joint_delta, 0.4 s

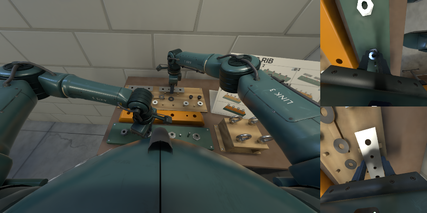R joints 85 1 -111 35 -75 74 -53, 610 -73 866, -1 0 -100, 100 -6 -1, 43. L joints 83 27 -102 124 -104 81 -17, 308 56 888, 0 0 -100, -90 43 0, 25. Torso joints 412. Base. Head 0 52. Camera 105 0 1332, 62 0 -79, 0 -100 0

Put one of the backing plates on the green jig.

R500500500500500500500490 L502500502499503502500491 B500500500 E501500
